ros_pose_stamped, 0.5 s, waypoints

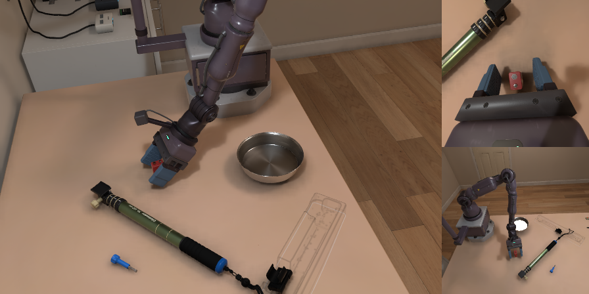R 297 -230 28, 13 -69 -71, -98 -19 0, 60. Camera 1048 -197 730, -74 12 -66, 20 98 -4
pose: {position: {x: 0.2965, y: -0.2303, z: 0.0284}, orientation: {x: 0.711, y: -0.591, z: 0.295, w: 0.242}}
gripper: {position: 0.0600}

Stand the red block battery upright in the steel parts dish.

pose: {position: {x: 0.2963, y: -0.2303, z: 0.0284}, orientation: {x: 0.712, y: -0.590, z: 0.294, w: 0.242}}
gripper: {position: 0.0004}
